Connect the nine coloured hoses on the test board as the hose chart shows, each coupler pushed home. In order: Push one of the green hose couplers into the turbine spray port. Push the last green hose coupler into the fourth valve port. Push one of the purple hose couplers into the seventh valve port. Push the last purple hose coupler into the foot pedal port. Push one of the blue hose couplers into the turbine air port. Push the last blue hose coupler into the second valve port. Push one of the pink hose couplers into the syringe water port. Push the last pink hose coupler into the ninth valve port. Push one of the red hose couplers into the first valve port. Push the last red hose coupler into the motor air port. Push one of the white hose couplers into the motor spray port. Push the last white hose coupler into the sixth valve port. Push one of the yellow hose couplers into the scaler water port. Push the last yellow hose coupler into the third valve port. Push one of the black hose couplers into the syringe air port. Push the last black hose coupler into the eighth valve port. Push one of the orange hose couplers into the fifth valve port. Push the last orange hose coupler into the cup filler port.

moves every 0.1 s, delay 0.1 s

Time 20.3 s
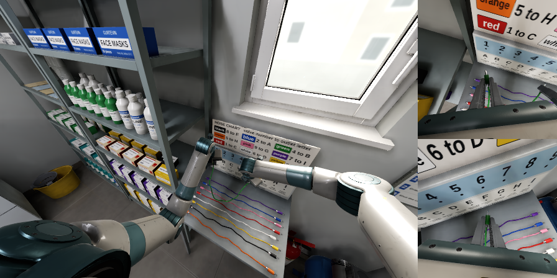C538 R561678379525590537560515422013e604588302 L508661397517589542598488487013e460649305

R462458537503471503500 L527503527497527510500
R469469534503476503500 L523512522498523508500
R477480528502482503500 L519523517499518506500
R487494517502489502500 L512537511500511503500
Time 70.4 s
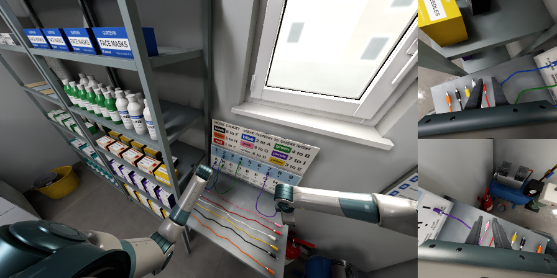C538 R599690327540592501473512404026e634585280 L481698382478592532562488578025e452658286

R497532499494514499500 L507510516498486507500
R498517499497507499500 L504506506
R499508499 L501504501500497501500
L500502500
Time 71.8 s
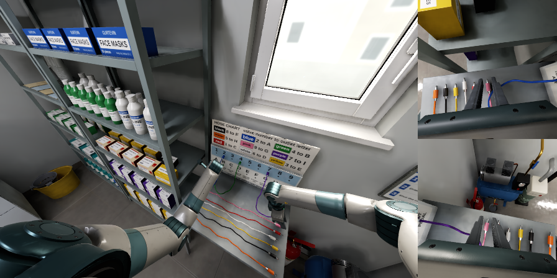C538 R598702327540591486457505410025e623596286 L484702388465591525548495587025e465652298

hold
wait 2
R496503500500501500500 L502503498500501500500
R493507502500502500500 L505507495
R488512504500503500500 L509512492500502500500
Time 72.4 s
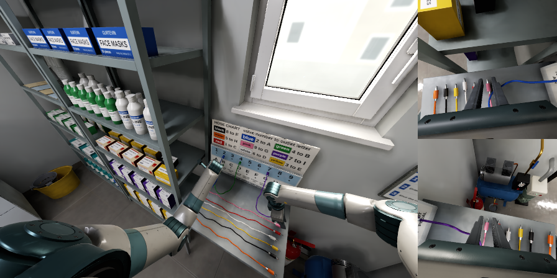C538 R598703327540591486457505410025e622596286 L484703388465591525549495587025e465652297

R486515505500503500500 L512515491
R488517504500503500500 L510517493
R492516503 L506516495
R497512501 L503512498
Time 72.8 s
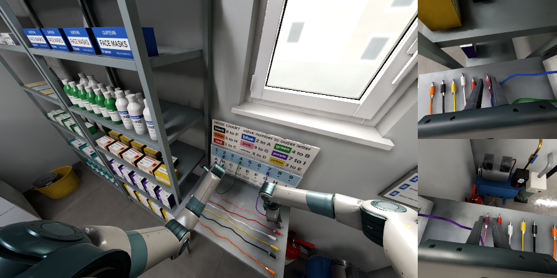C538 R594708329539591484454505412025e617600288 L488708385466590525550495586025e467653295

R499508500501500500500 L501508499
R500504499 L500504500
R500501499501500500475 L500501499500501500475
hold
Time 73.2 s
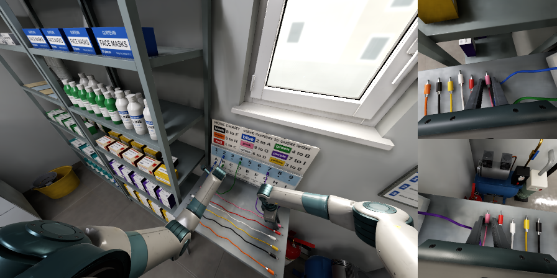C538 R593711329539591484453505412025e615603288 L488711385466590525550495586025e467653295

hold
hold
L499500500500500499500
R500497498502500501500 L499496499500499497500
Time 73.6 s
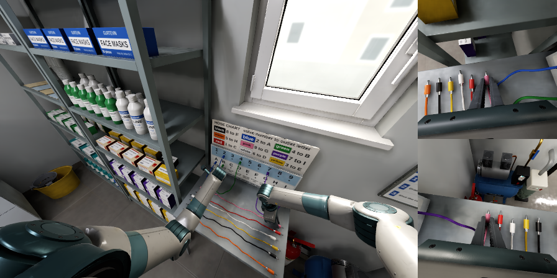C538 R593711330539591484453505412012e615603289 L489712385466590525551495586013e467653295

R499491497506500503500 L498491498500499493500
R497483492511498506500 L496483495501501488500
R494477486516496507500e539482476 L494478490503504483500
R490476480520491505500 L494476483506509480500
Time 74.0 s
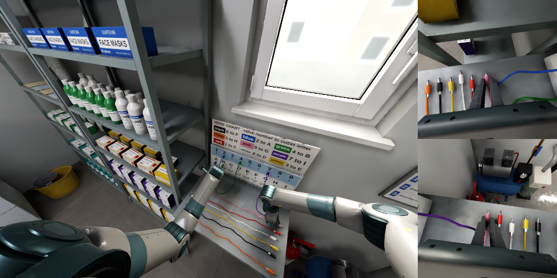C538 R593709328536593490453509412012e620601285 L488709384473593525550491586013e465654292

R488475478521486503500 L496474478508514481500
R488466483517480501500 L508465477509520485500e465512469
R492453491512475499500 L522453478508525490500e473506484
R497442499507472497500 L535443479507528495500e485500501
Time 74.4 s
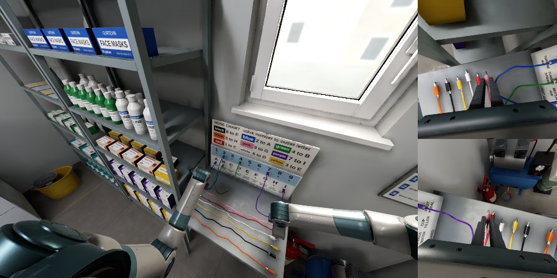C538 R590700322531593518467529410012e634595275 L488700378499593536559472576013e453660280

R500439503504470496500 L543439480505530498500e495497514
R503441508502470495500 L549440483505531499500e503494524
R505447513500470494500 L554446487505531499500e510491531
R510460523497470492500 L561460495505530499500e516489534
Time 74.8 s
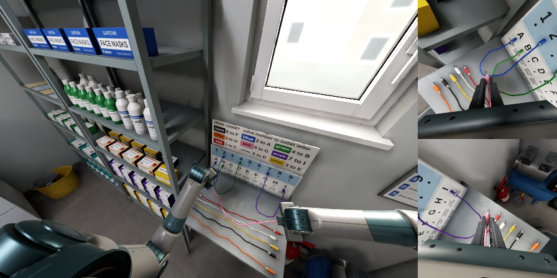C538 R589679323525590535502536407012e643580272 L502679371516590540579464549013e449660282

R515473532495471490500 L567473503504530499500
R519483539493471489500 L572483509504530500500
R520487542492471488500e493471513 L575487512505529499500
R521488543492471488500e494476511 L576488512505529499500
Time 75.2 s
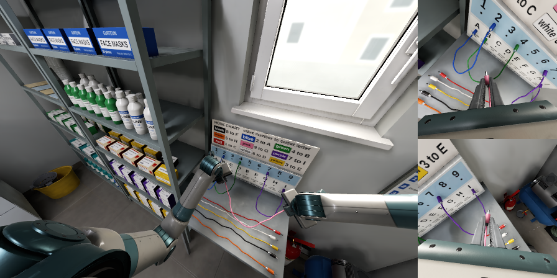C538 R594668333521590539539529413012e645564273 L524668372531588537591462515013e456655294

R520488541492471488500e492480512 L576488512505529499500e532476537
R521488541493471488500e493487511 L575489511505529499500
R520488541493472488500e491489512 L573490511505528499500
R517493535494476490500e490494512 L565501508505524498500e523478521
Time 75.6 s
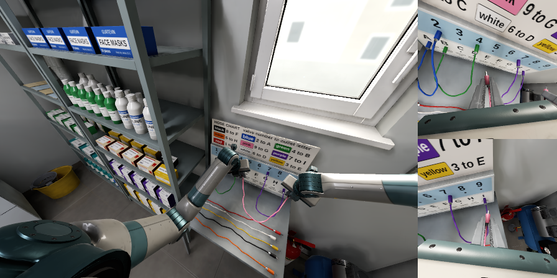C538 R601664348520590538571513430012e642556277 L551664376542586529590462480013e467647307

R513497529496481492500e492500510 L555512505504519498500e527480516
R508504518497488495500e495509506 L542530499502511499500e517489507
R504509510499494497500e497516503 L532542495501505500500e519497494
R502512504e497517503 L524552493
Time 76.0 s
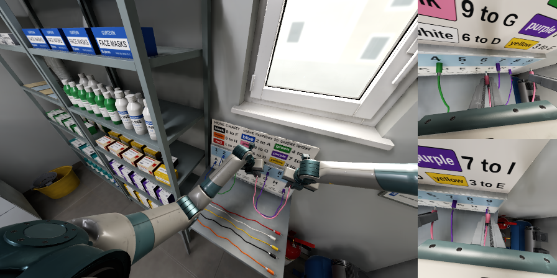C538 R607664359520591537587501450012e639556280 L572668378550584521582462457013e476640313

R501512503 L521554492
R501511503 L517547494
R502508504 L514536497
R502505504 L509522500
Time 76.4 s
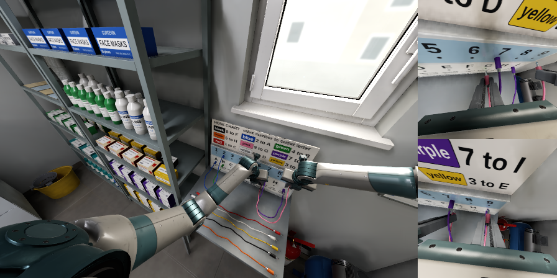C538 R608668361520591537587500451012e638560280 L581686376550584520581463455013e481641309

R502501505 L505510503
R501499504 L502502503
L500500503
R499499501
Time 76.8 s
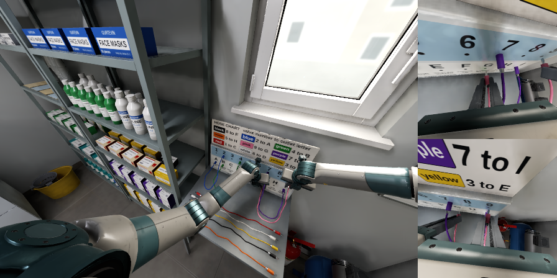C538 R609670363520591537587500451012e638561281 L584692377550584520581463455013e484640309

R499499500
hold
hold
hold
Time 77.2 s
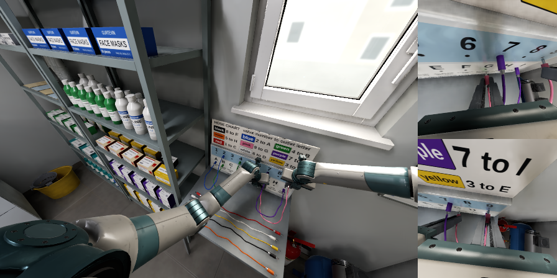C538 R609670364520591537587500451012e638561281 L584692377550584520581463455013e484640309

hold
hold
hold
hold
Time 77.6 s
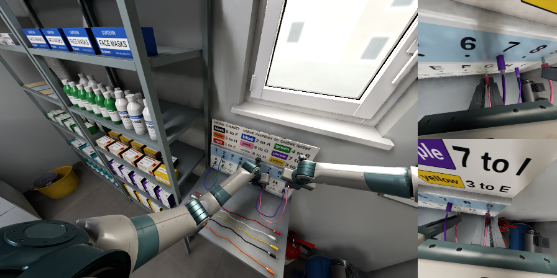C538 R609670364520591537587500451012e638561281 L584692377550584521581463455013e484640309

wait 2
R499498501 L500499501
R500498503 L500499503
R501498504 L501498505
R501498505 L502498505
R501498505 L502498505
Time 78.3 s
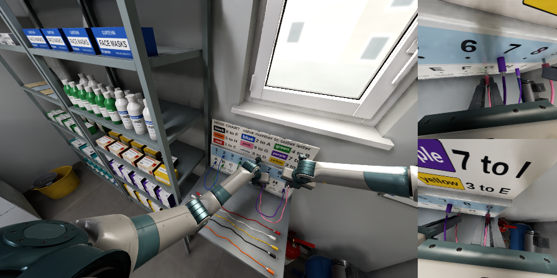C538 R610669365520591537587500451012e637561282 L584692378550584520581463455013e485639310

R502499506 L502499505
R503499507 L502499506
R504499508 L502499507
R504499507 L503499508
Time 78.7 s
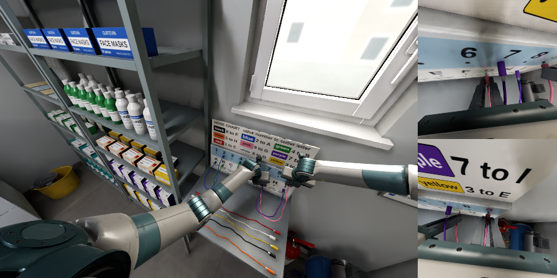C538 R611669367520591537587500451012e637562283 L585692380550584520581463455013e487637312

R504499509 L503500508501500499500
R505499510 L504500509
R506499511 L504500510
hold
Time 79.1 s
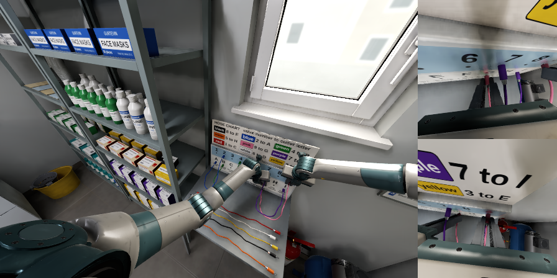C538 R612669369520591536587500451012e636562285 L587692383550584520581462455013e488635314

hold
hold
R501499502 L500500501
R498499497 L497500497
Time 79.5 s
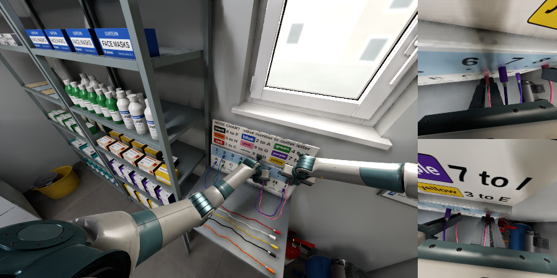C538 R612669369520591535587500451012e636562285 L587692384550584519581462455013e490634315

R497499496 L496499496
hold
hold
L497499497
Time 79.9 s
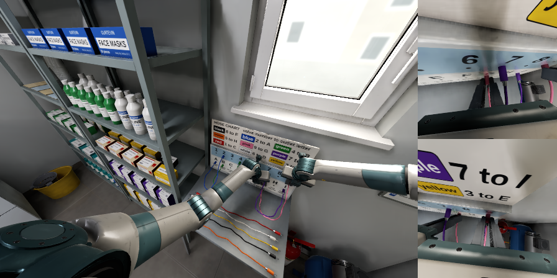C538 R611669367520591537587500451012e636561282 L586692381551584521581462455013e486637311

hold
hold
L498498498500500500500 B500500500
hold
hold
hold
L498498499
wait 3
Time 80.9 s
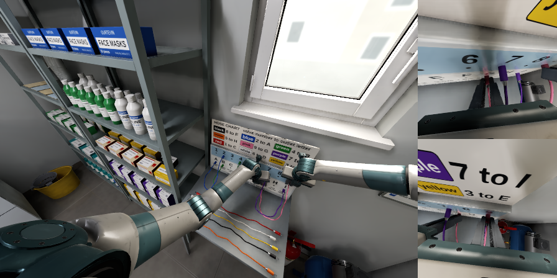C538 R611669367520590537587500451012e636562282 L586692381551584521581462455013e486637311

R498499497499500500514 L498498499500500500514
R498499497499500500507 L498498499500500500506
hold
hold
L498498498
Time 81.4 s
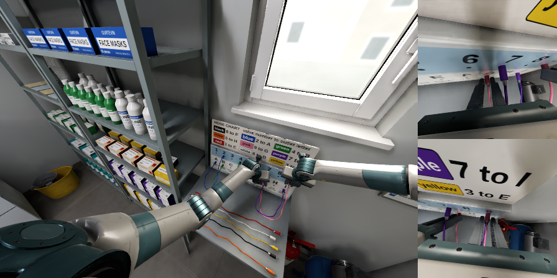C538 R611669367520591537587500451019e637562282 L586692381551584521581462455019e487637312

R498497498 L494493496
R497494497 L488484492
R496489495 L480471489
R495487493 L473459487
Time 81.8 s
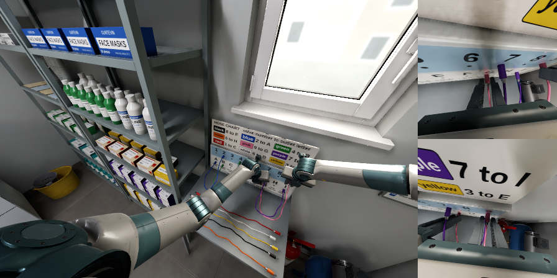C538 R611669366520591537587500451019e637561282 L584690380551584521581462455019e485638311

R495485492 L469452486
R494485490500501500500 L466451486499499501500
R493487487501504501500 L462457487499496501500
R491491480502509502500 L455467488499492501504
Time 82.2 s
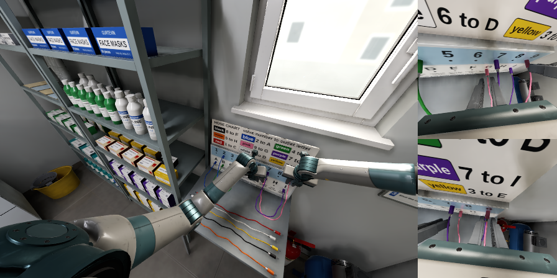C538 R610664364521591537587500451019e639558281 L575674376551584521581462455019e477642310

R489497469504517504500 L444482490499486501500
R485501459505524505505 L435495492498480501500
R484505452506528506500 L428504494498476501500
R482507450506530507500e507519489 L425508495498473501500
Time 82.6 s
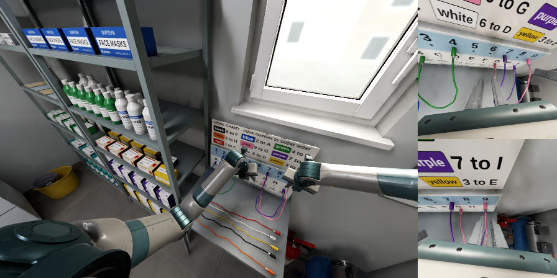C538 R606663354523590536577506436024e642559276 L557666372546584528587463468023e467648305

R483508449506531507500 L424511495498473502500
R482508449506532507500 L424511495498473502500
R483508449506532507500 L424511495498472502500
R484509450506532507500 L424512495498472502504
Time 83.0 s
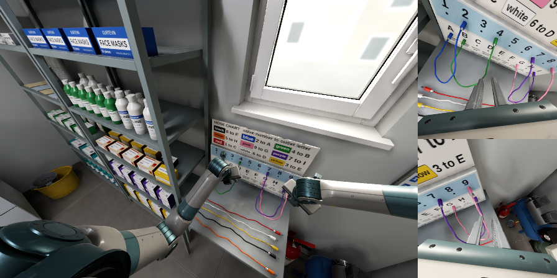C538 R601665337529590534547517414024e645567272 L531669370535586539593463498023e455655294

R485513454504531506500 L428515496498472503500
R487520461502531505500 L434520499498472505500e485507478
R491532476497530502500 L444530504496471508500e497503486
R494543488493529500500 L452538509495470511500e509501494
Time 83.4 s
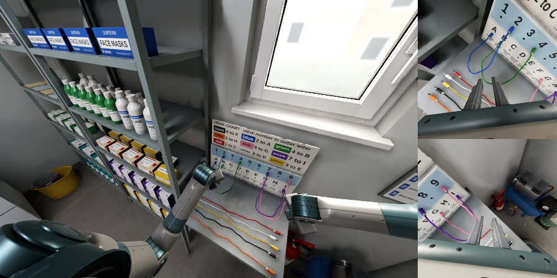C538 R596670321533591527509525404024e645578270 L506675369518587545589466530027e447659283

R496550497490528498500 L460544511494470513500e519499501
R498553500489527498500 L463546511494470514503e523498506
R498550501490525498500 L467543510494472513500e523496510
R498545500491522499500 L471538508495475511494
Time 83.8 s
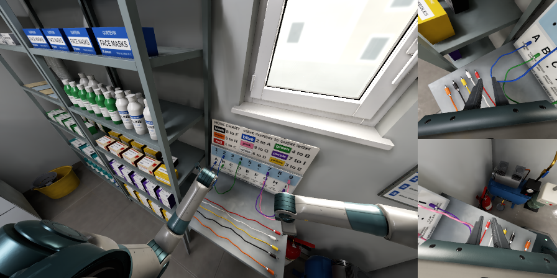C538 R594687318540592504475515404024e635591276 L491689372490591540576481562030e451660281

R497533500494516499500 L479528505497482508500
R498521500496510499500 L487519502498489505500
R499511499 L494510500
R499505499
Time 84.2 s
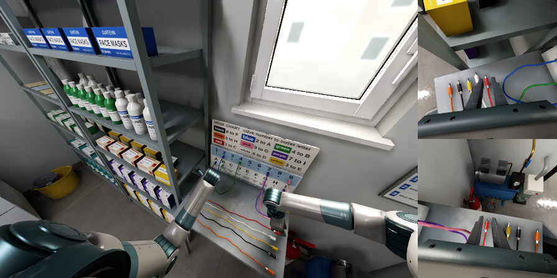C538 R594701318540591486454506411024e626600280 L483701375471591531560492580024e457658284

L499501499
hold
L500500500
hold
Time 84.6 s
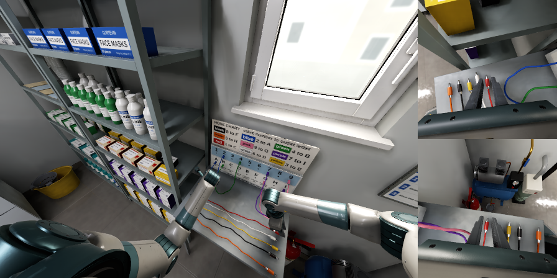C538 R594702318540590485453506412024e625601281 L482702375470591530559493581024e457658284

hold
R497502501 L500503498
R493506502 L501507497500499500500
R488512504500501500500 L502512496
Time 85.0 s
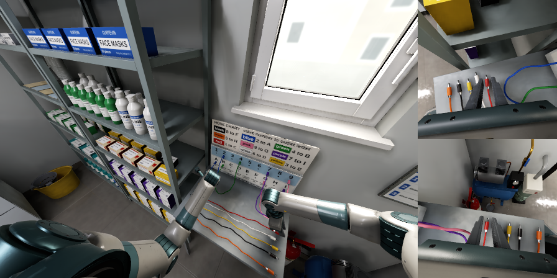C538 R593703318540590485453506412024e625601281 L482703375470591530559493581024e457658284

R486516506 L503516496
R489517505 L502517497500499500500
R493516503 L501516499
R497512501 L501512500
